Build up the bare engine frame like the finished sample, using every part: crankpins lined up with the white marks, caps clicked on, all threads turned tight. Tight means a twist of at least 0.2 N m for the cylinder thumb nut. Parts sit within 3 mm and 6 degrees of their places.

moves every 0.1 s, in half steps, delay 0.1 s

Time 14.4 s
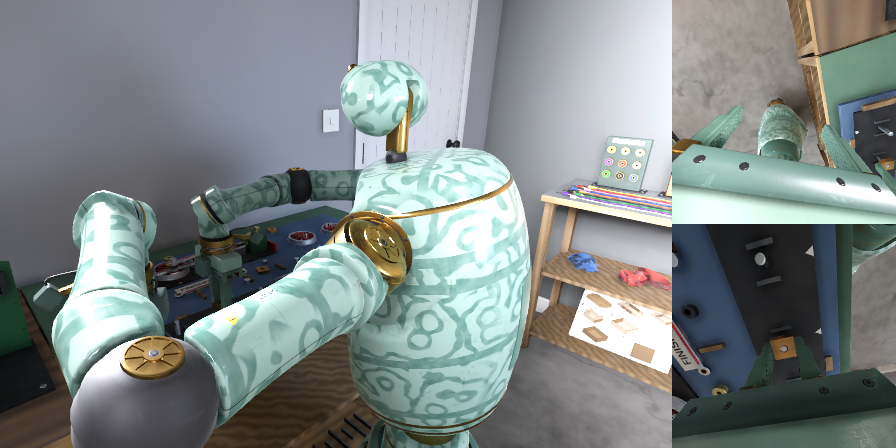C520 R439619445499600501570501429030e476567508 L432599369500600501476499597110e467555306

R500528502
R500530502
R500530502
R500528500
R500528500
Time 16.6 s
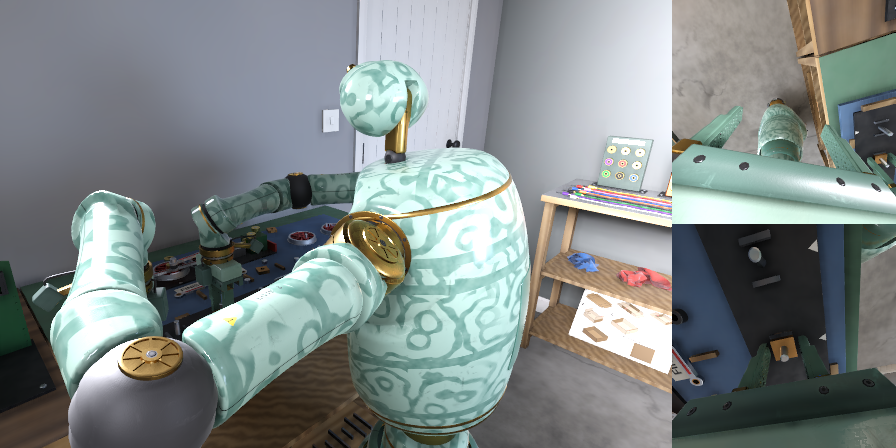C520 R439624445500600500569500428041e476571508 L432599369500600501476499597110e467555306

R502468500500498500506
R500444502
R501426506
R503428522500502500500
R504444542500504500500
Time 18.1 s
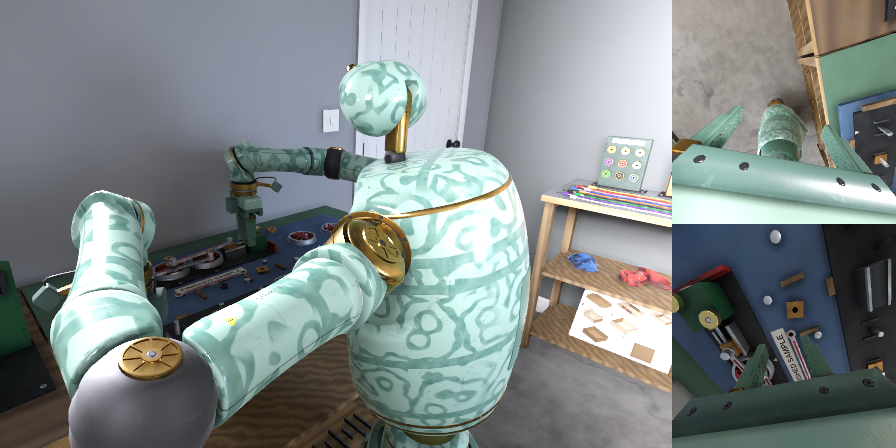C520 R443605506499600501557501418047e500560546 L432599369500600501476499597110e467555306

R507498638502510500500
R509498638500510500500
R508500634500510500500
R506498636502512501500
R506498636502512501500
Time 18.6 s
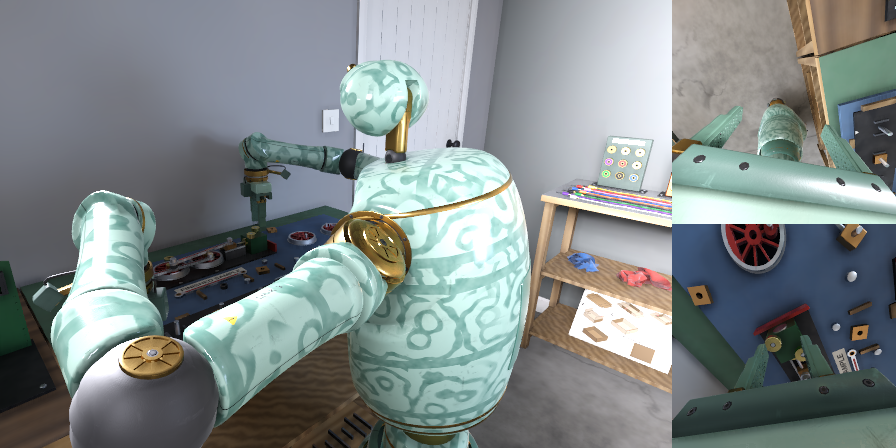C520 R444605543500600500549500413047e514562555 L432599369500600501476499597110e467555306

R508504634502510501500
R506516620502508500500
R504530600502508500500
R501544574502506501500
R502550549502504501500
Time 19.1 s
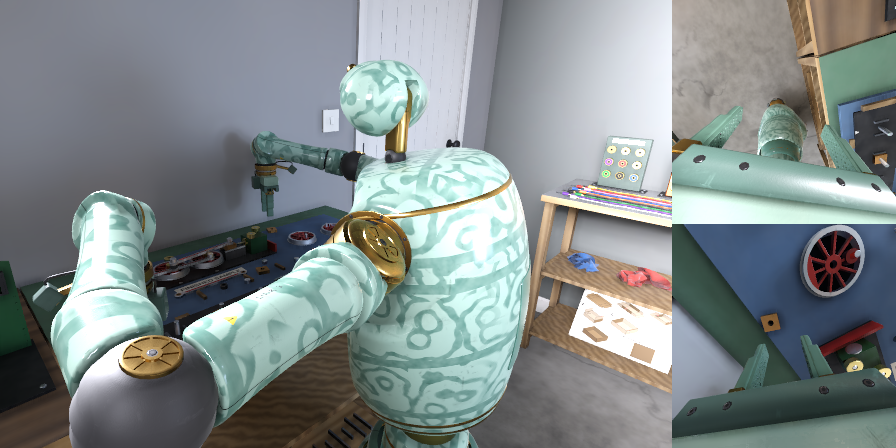C520 R446609574500600500542500409047e516564556 L432599369500600501476499597110e467555306

R500540525
R498524507
R498510499
R500504498
hold
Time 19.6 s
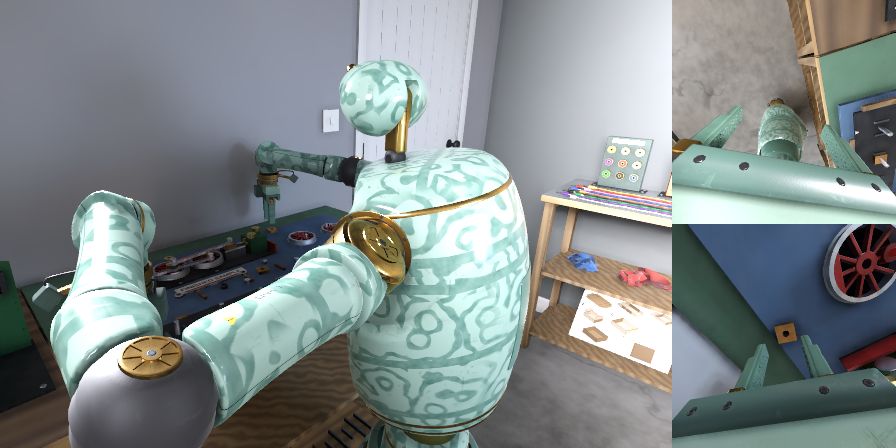C520 R446616579500600501541501409047e515568555 L432599369500600501476499597110e467555306

hold
R500498500
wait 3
R504506499
R508516498
R510528498500502498500
R508536498
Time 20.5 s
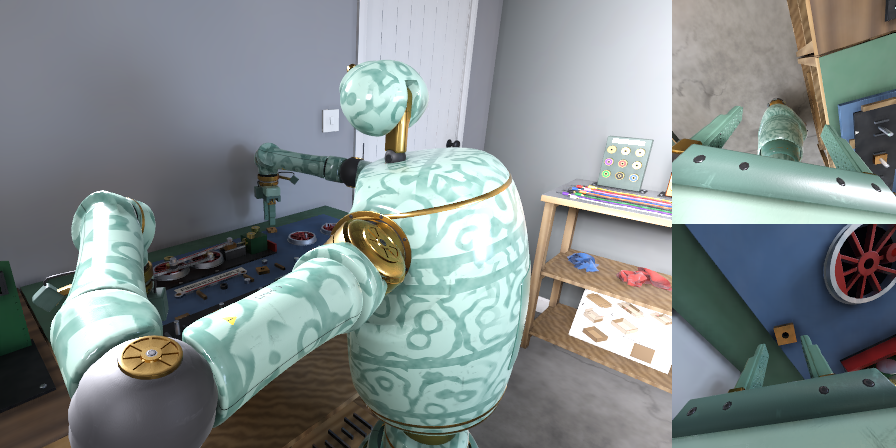C520 R447618579500600501541501409047e516569555 L432599369500600501476499597110e467555306

R506532499
R503522497
R501510498
hold
hold
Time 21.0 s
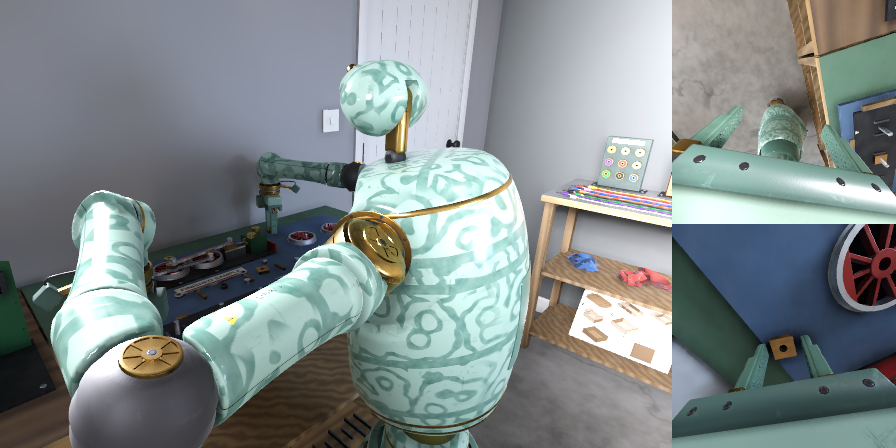C520 R448625578501600501540501408047e517572555 L432599369500600500476499597110e467555306

R500498502500500500468
hold
hold
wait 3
R500486500
R501468496
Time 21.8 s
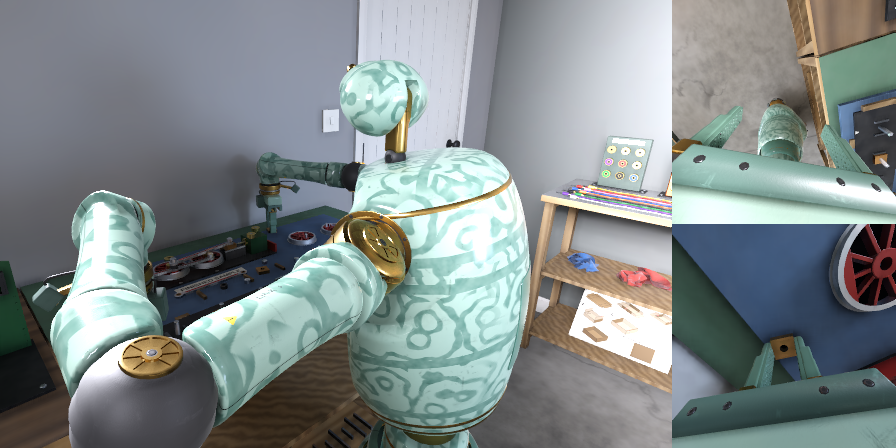C520 R448625578501600501540501408030e516572555 L432599369500600500476499597110e467555306

R502442483500498500500
R504422464
R507420437500494500500
R509434411498492499500
R512460386498490499500
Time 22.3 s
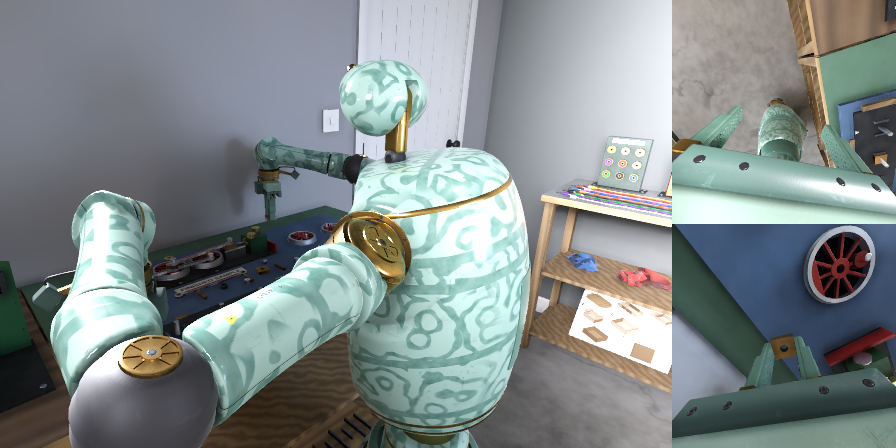C520 R448610571500600502542501409030e519566557 L432599369500600500476499597110e467555306

R514482369498488499500
R516496362498488499500
R514498363498488499500
R514500361498488499500
R515500358498488499500
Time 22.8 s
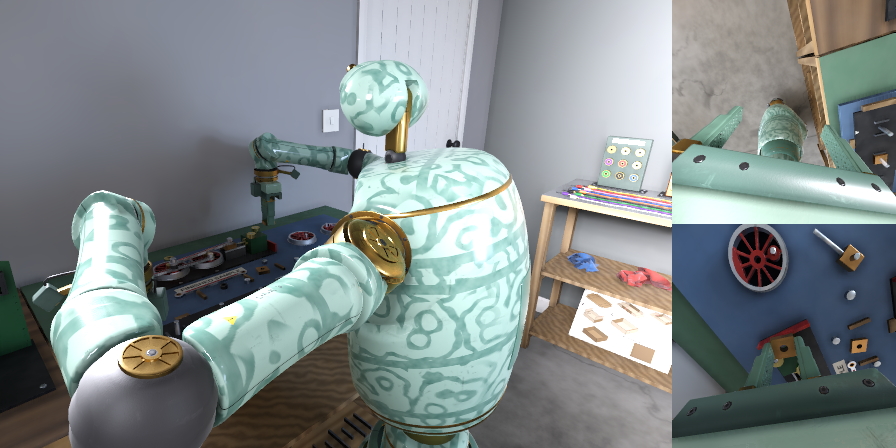C520 R451605538500600501551501414030e520563558 L432599369500600500476500597110e467555306

R515500358498488499500
R514498361498488499500
R513500359498488499500
R514500363500488500500e429492451
R514500361498488500500e427494444
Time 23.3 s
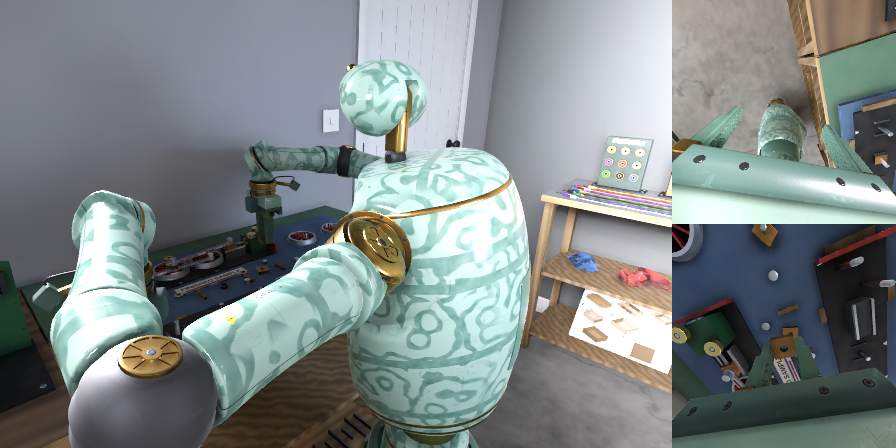C520 R454605502501600501560500420030e507559551 L432599369500600500476500597110e467555306

R514500363498488500500e424492432
R512504380498488499500e434494432
R512514396498490499500e443504436
R508526424498494500500e462518452
R506538449498496500500
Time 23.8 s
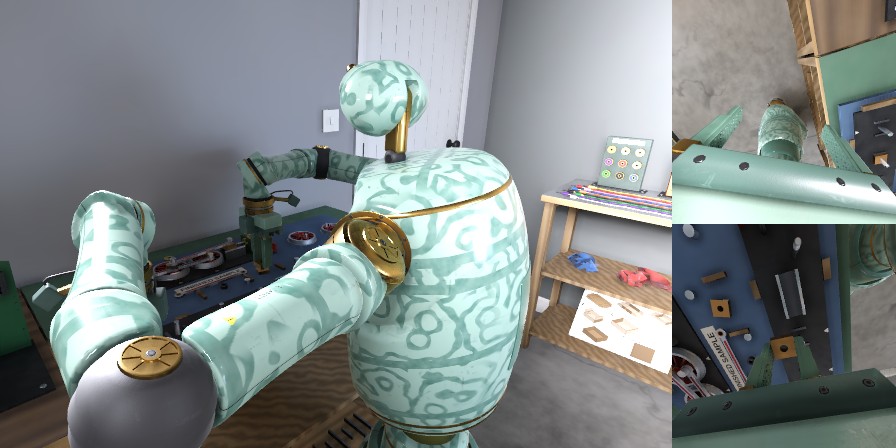C520 R458607469501600501568500427030e489558534 L432599369500600500476499597110e467555306

R502532475
R502522491
R500510498
hold
hold
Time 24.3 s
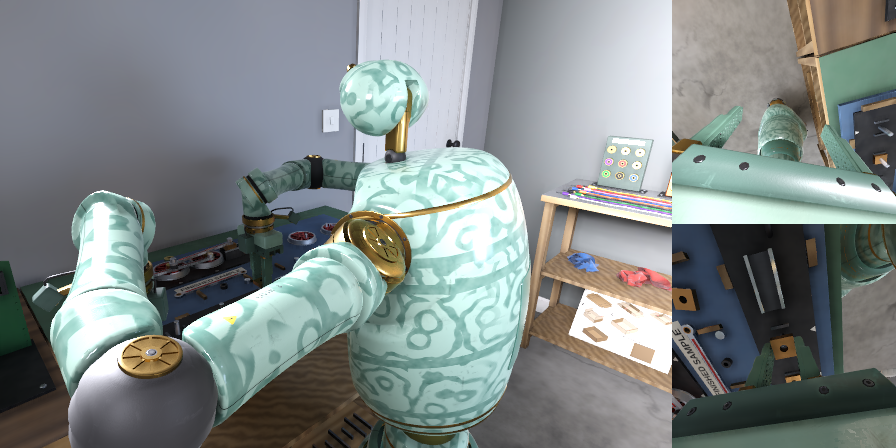C520 R458614462501600500569500428030e486563529 L432599369500600500476499597110e467555306

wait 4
R500500500
R498504500
R498506500502500501500
R498506500
R498506500
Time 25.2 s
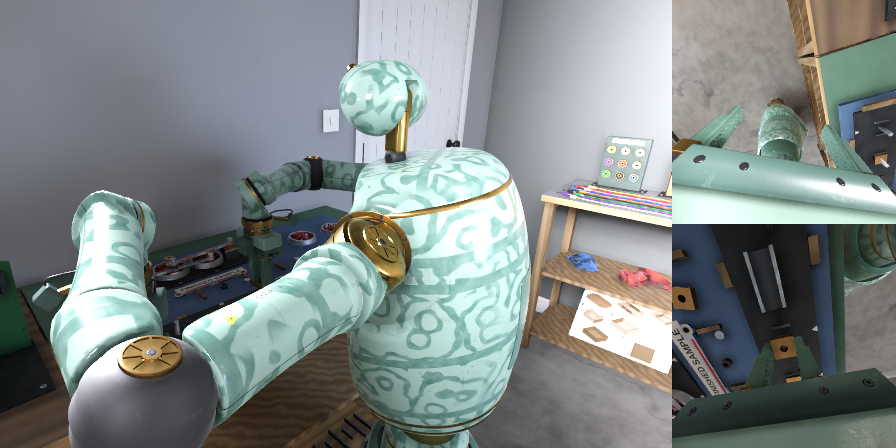C520 R458615463500600501569501428030e485564529 L432599369500600501476499597110e467555306

R498508500
R500510500
R502510500
R502510500
R502512501
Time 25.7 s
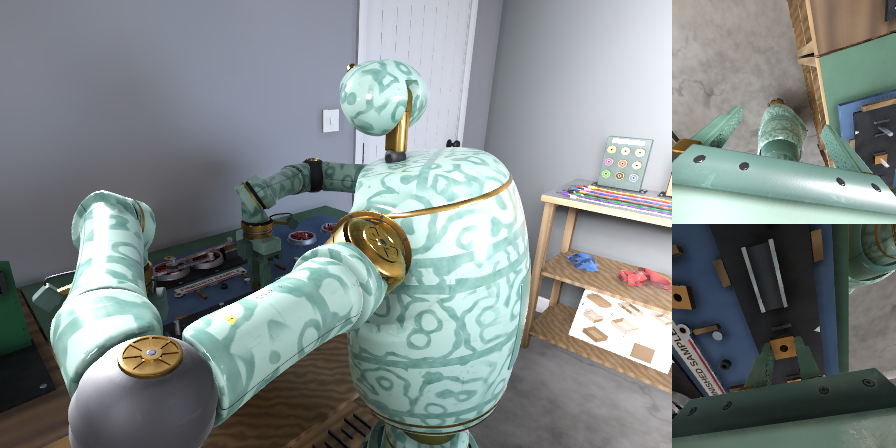C520 R457617463500600501569501428030e485565529 L432599369500600501476499597110e467555306

R502516501500500500500
R500520502
R500524502
R500526502
R502528501
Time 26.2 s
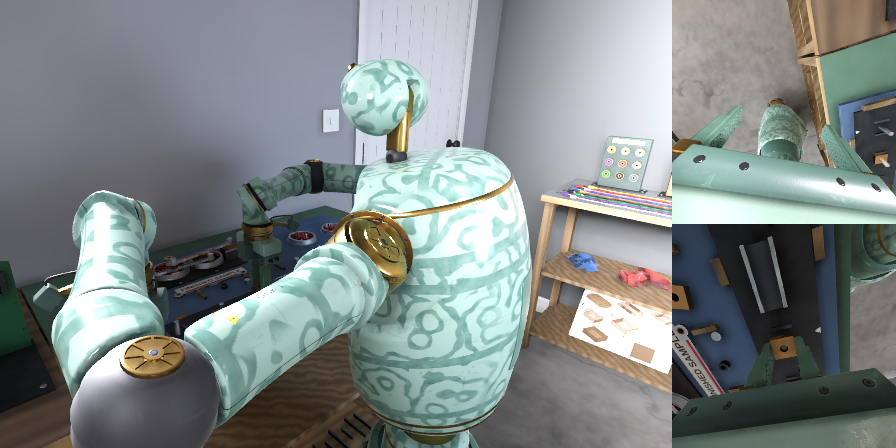C520 R457618462499600501569501428030e486566529 L432599369499600501476499597110e467555306

R502528501
R502528501
R500528502
R500528502
R500528502
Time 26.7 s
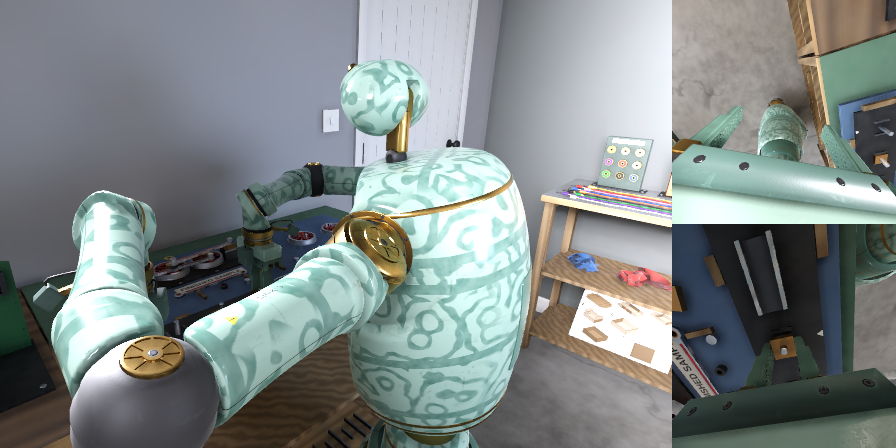C520 R457621462499600501569501428030e486568529 L432599369500600501476499597110e467555306

R502528501
R502526501
R500526502
R500528502
R500528502
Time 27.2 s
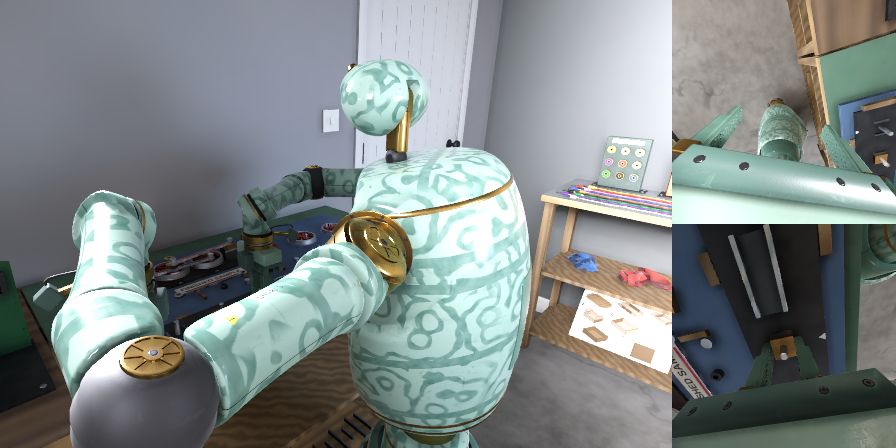C520 R457624462499600501569501428030e486570529 L432599369499600501476499597110e467555306

R498500500500500500500
R500500502
hold
hold
hold
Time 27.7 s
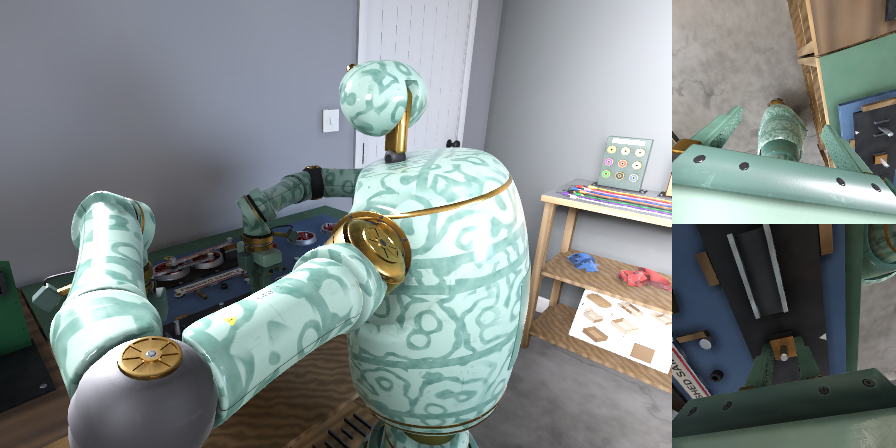C520 R457624462499600501570501428030e486570529 L432599369500600501476499597110e467555306

hold
R502498501500500500511
hold
hold
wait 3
R500486500
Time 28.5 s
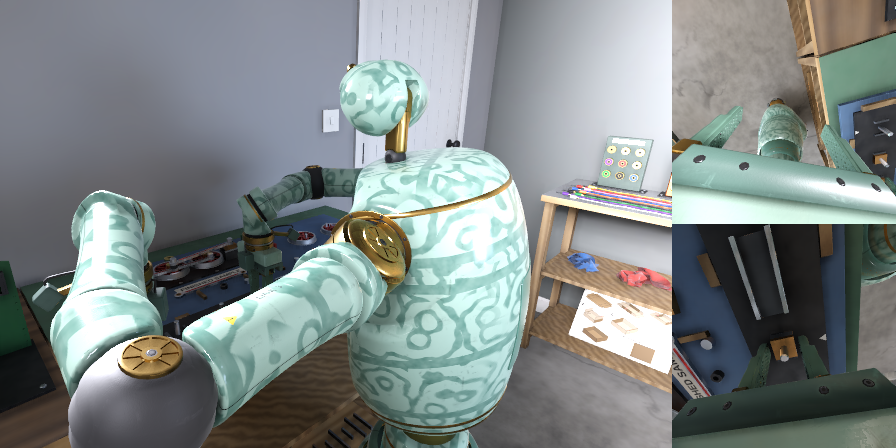C520 R457624463499600501570501428041e486570529 L432599369500600501476499597110e467555306

R500468500500500500540
R502440501500500500540
R505424505500500500540
R510430524500500500525
R518448547e530466538
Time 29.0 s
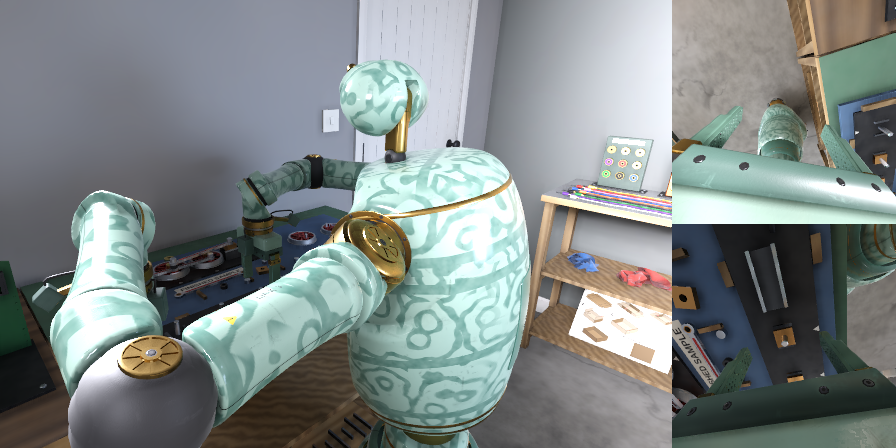C520 R458613463499600501569501428101e486561530 L432599369500600501476499597110e467555306

R529470577e552486562
R537488600e572502577
R544498621e595508586
R548500628e611512584
R549500634502500500500e621514576
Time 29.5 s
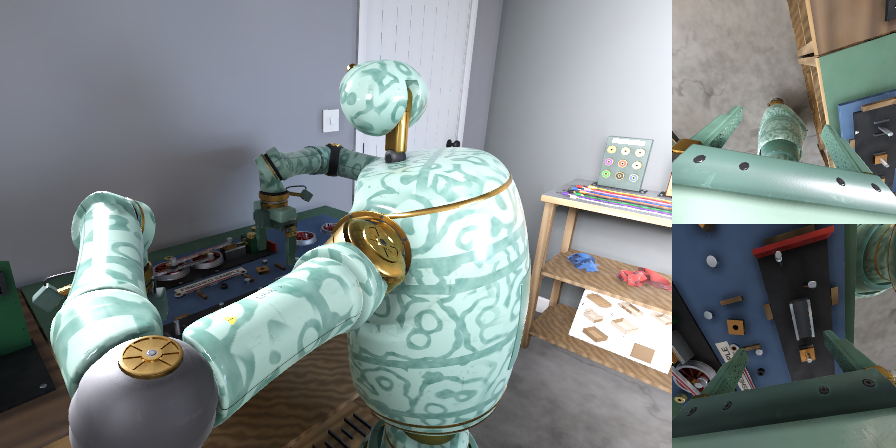C520 R465605484499600500569501428106e502557547 L432599369500600501476499597110e467555306

R551500634e629514564
R549500636
R549498634
R549498636
R549500634
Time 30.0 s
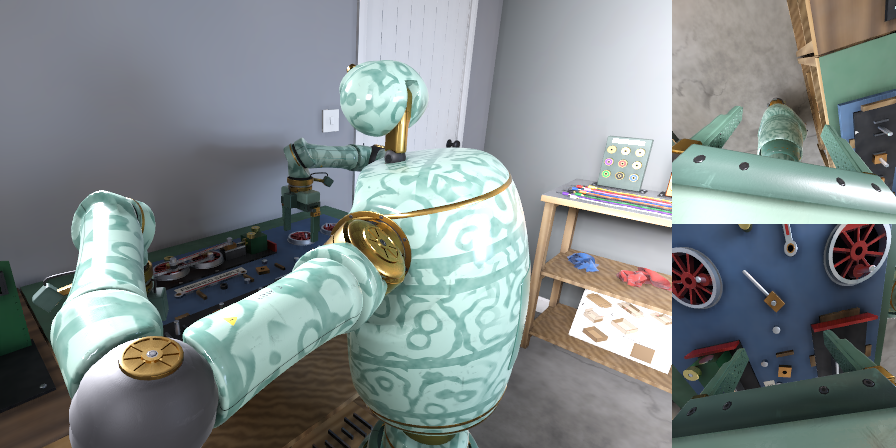C520 R478605520499600500569501428106e536561563 L432599369500600501476499597110e467555306

R549500634504500499500
R549500634
R549498636
R549500634
R544506621
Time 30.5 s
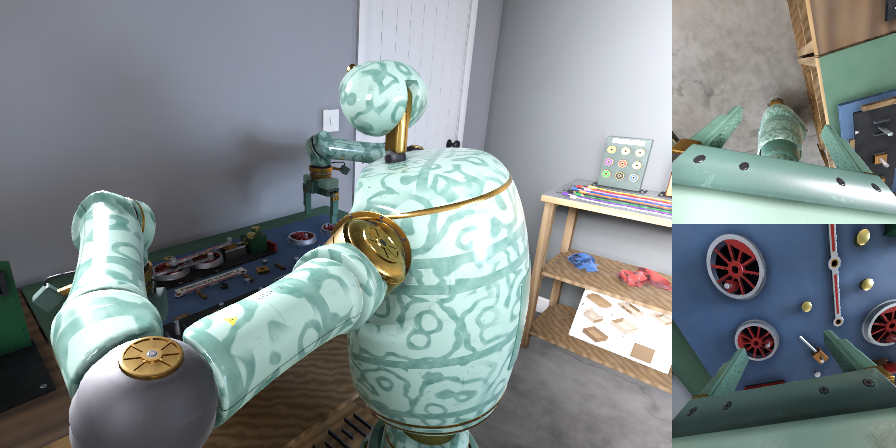C520 R491605555499600500570501428106e562561563 L432599369500600501476499597110e467555306

R538516606
R528530580
R520540557
R511538530
R505526511
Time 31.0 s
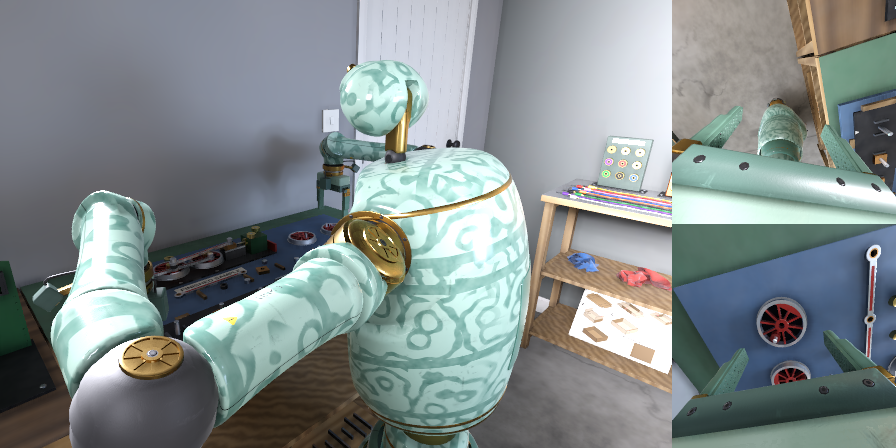C520 R499610579500600500570500428106e570560562 L432599369500600501476499597110e467555306

R500512502
R500504500
hold
hold
hold
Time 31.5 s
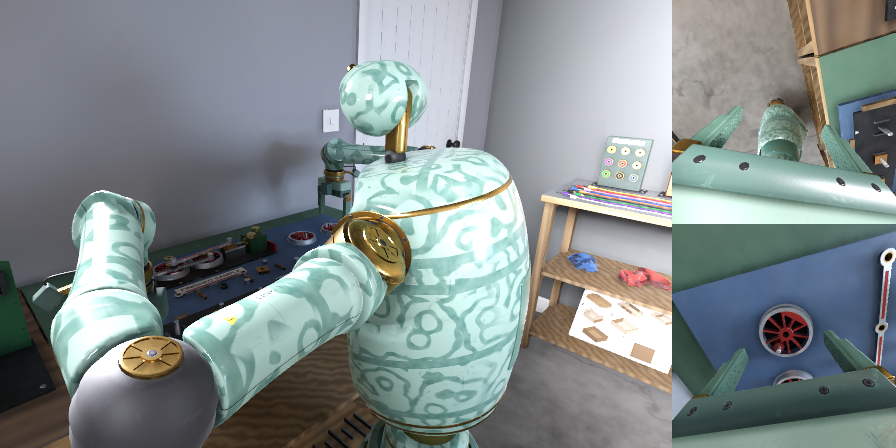C520 R500614581500600501569501428106e570561562 L432599369500600500476499597110e467555306

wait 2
R502508500
R503520497500500498500
R505536497
R504546499498500499500
R504540499
R501526498
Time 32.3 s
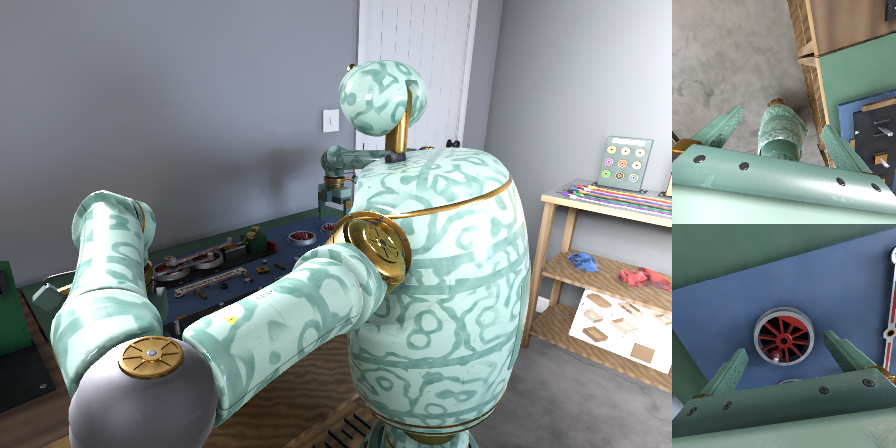C520 R501621580501600500570499428106e570562562 L432599369500600501476499597110e467555306

R501512498
hold
hold
R500500500500500502467
R499500502
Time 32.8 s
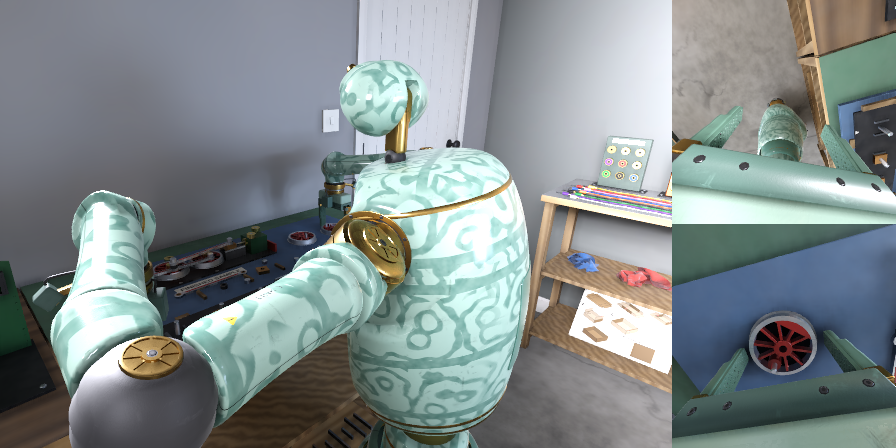C520 R501624580501600500570499428106e570562562 L432599369500600501476499597110e467555306

hold
hold
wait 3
R500484500
R499466496500498500500
R493436479500490500500
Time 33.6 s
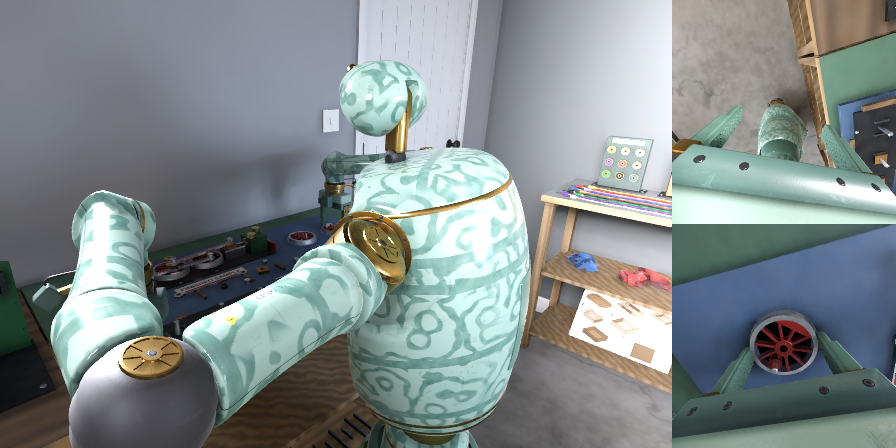C520 R501624580501600500570500428087e570562561 L432599369500600500476499597110e467555306

R488414458500478500500
R477418431500462500500
R467438405500448498500
R457466383500436498500
R452486370500428500500e441502510
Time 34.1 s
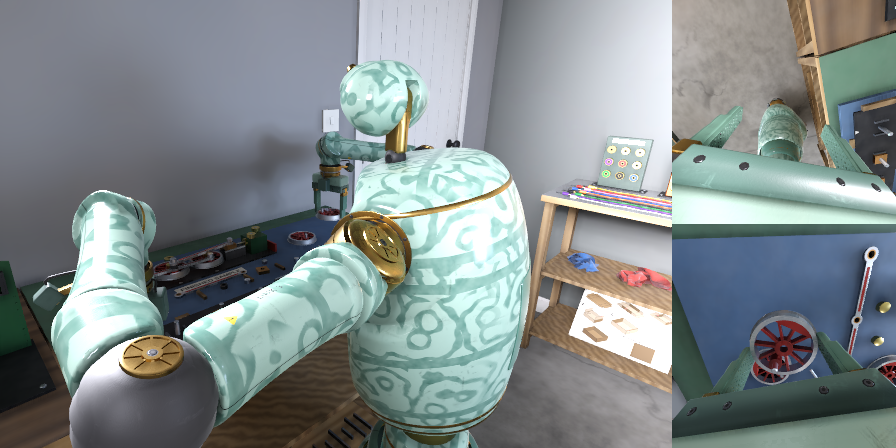C520 R496606567501600500586499448087e567561562 L432599369500600500476499597110e467555306

R453496363498424500500
R452496359498424500500
R452500361498426499500
R452500359498424500500
R452500361498424500500
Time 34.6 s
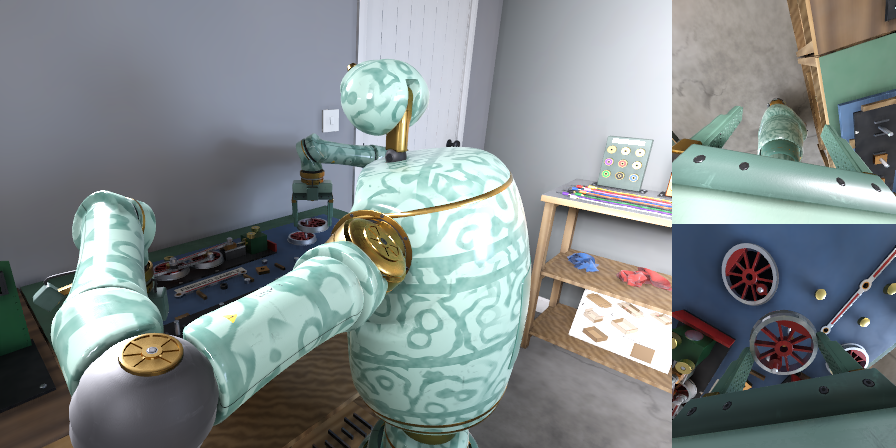C520 R483605532501600501599499513087e546563564 L432599369500600500476500597110e467554306

R454498363498424500500
R452498361498424500500
R452498361498424500500
R452498359498424500500
R453498363498426500500
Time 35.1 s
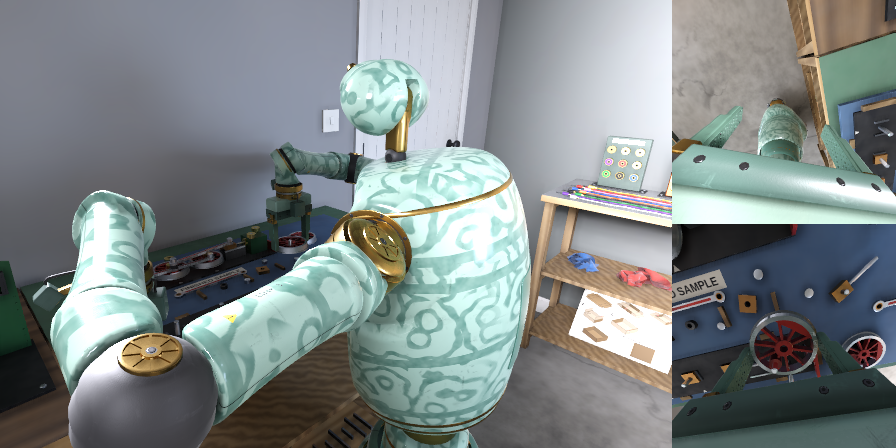C520 R470605496502600501568498573087e511566553 L432599369500600500476500597110e467554306

R457502375498432500500
R462510392498440500500e423534410
R472524416496454501500
R482536445498470500500
R491534471499486502500
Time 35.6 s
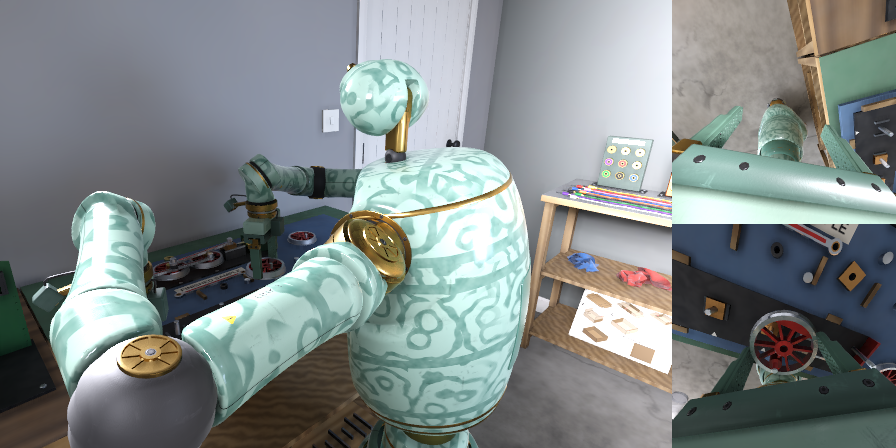C520 R459608466502600501517499599087e487572529 L432599369500600500476500597110e467554306

R497524488
R501512498
hold
hold
hold
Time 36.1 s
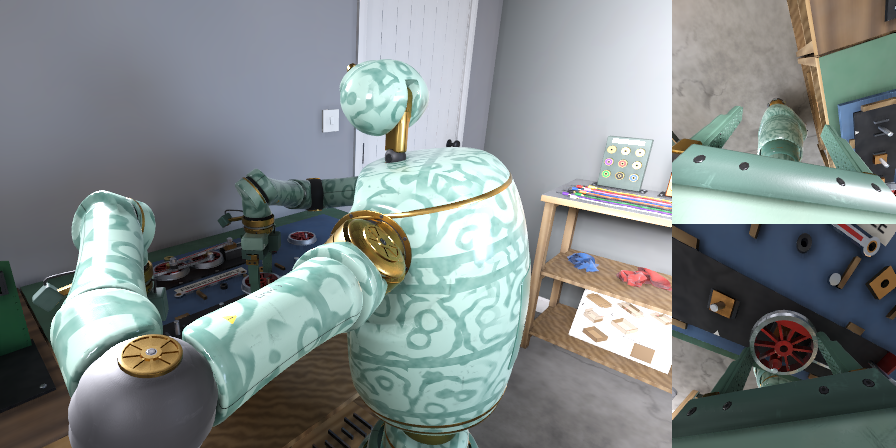C520 R458614462501600500511499599087e486578526 L432599369500600501476499597110e467554306

hold
R500496500500498500500
hold
R500498500500500500500
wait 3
R498498500500500502500
R497500503
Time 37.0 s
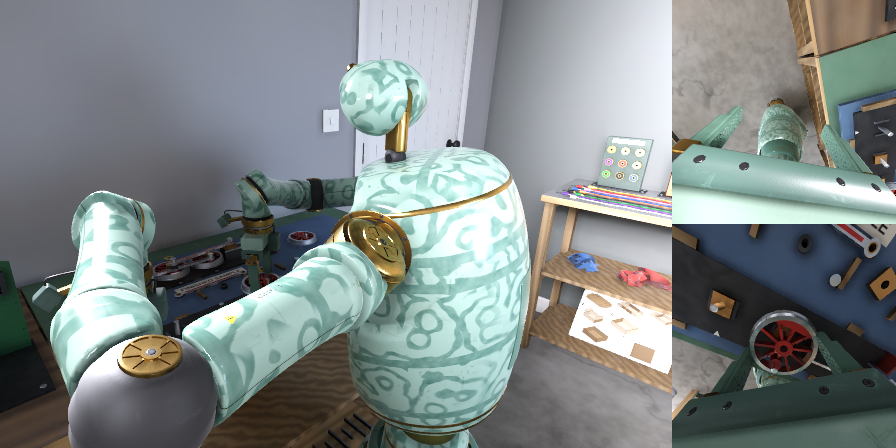C520 R458614462501600500510499599087e486578526 L432599369500600501476499597110e467554306

R499504502500500502500
R500506500
R502508500
R500508500
R500508500
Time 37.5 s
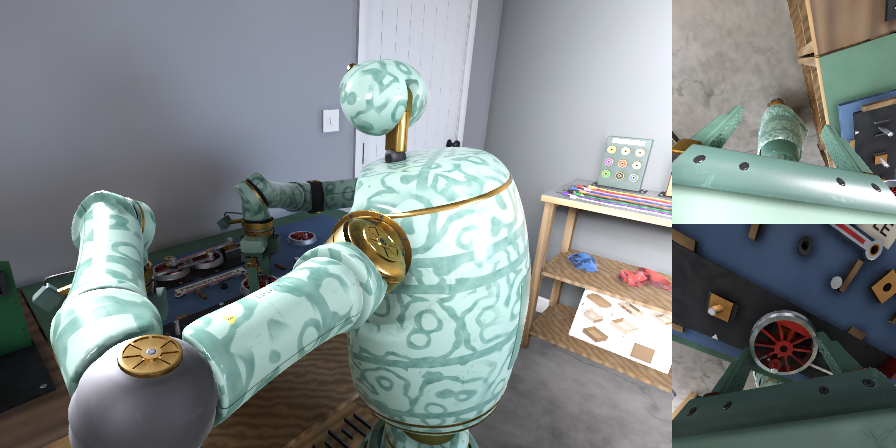C520 R458616462500600501510499599087e486580526 L432599369500600501476499597110e467554306

R500508500
R502508500
R502508500
R502506500
R500506500
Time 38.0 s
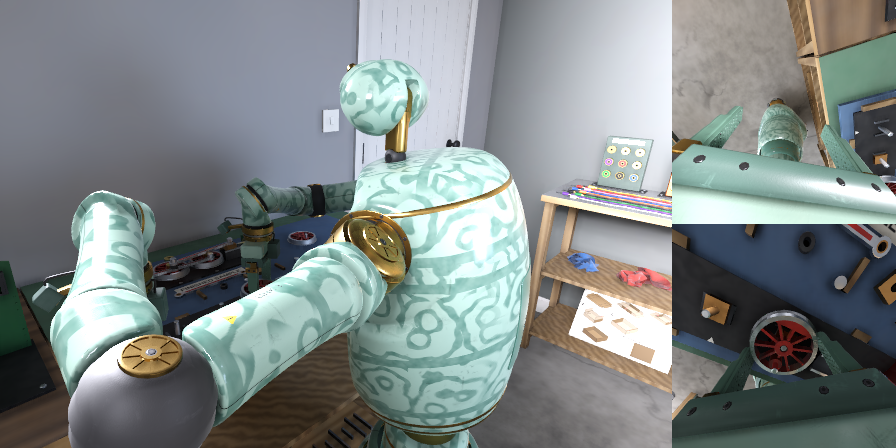C520 R457619462500600501510499599087e487583525 L432599369500600501476499597110e467554306

R500508500
R500508500
hold
hold
hold
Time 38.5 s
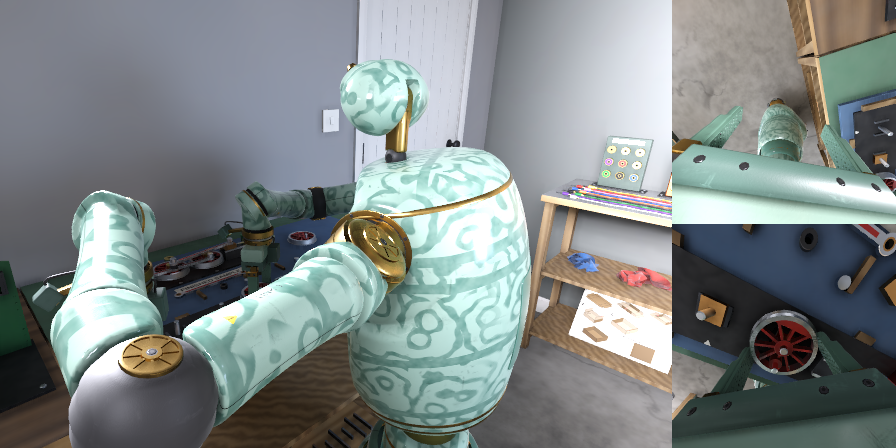C520 R457621462500600501510499599087e488584525 L432599369500600501476499597110e467554306

R502502501500500500511
hold
R502500500
hold
hold
R500498500
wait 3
